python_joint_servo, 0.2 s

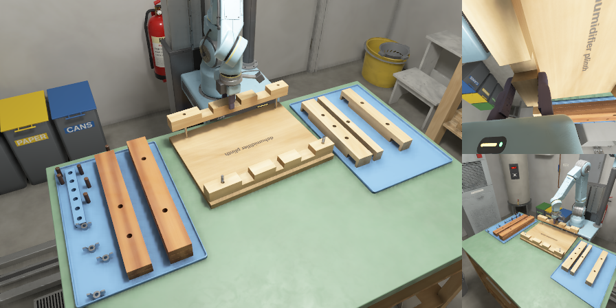R joints -12 7 -30 136 -6 44 53, 358 -86 113, 0 0 -100, 100 6 0, 37. Torso joints 487. Base. Camera 1235 -483 821, -66 30 -69, 41 91 0
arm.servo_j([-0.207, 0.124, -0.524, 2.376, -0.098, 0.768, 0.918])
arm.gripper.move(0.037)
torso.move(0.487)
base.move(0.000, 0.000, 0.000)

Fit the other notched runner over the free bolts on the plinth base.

arm.servo_j([-0.206, 0.127, -0.523, 2.378, -0.093, 0.763, 0.915])
arm.gripper.move(0.000)
